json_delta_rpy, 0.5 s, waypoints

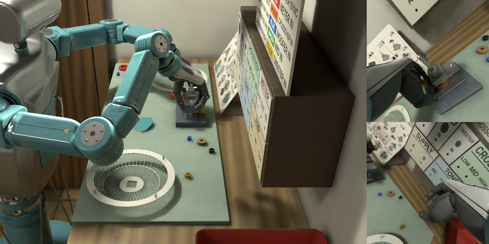R 601 -94 1047, 0 0 -100, 97 23 0, 24, tips 15 28 124, 24 66 125, 6 66 126. L 609 244 899, 0 -6 -100, -100 -3 0, 12, tips 17 -28 106, 18 -66 108, 6 -43 74. Base. Camera 573 -1144 1671, 1 84 -54, 100 0 1

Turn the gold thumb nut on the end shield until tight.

{"right": {"position": {"x": 0.1, "y": 1.2, "z": 0.0}, "thumb": {"thumb_x": -0.1, "thumb_y": -0.3, "thumb_z": 0.1}, "index": {"index_x": 0.0, "index_y": 0.1, "index_z": 0.0}, "middle": {"middle_x": 0.0, "middle_y": 0.2, "middle_z": 0.1}}, "left": {"position": {"x": 3.4, "y": 9.9, "z": -0.2}, "rotation": {"roll": 3.6, "pitch": -0.1, "yaw": 23.5}, "grip": 0.12, "thumb": {"thumb_x": -0.3, "thumb_y": -0.2, "thumb_z": 0.3}, "index": {"index_x": 0.1, "index_y": 0.9, "index_z": -0.2}, "middle": {"middle_x": 0.0, "middle_y": 0.2, "middle_z": 0.1}}}
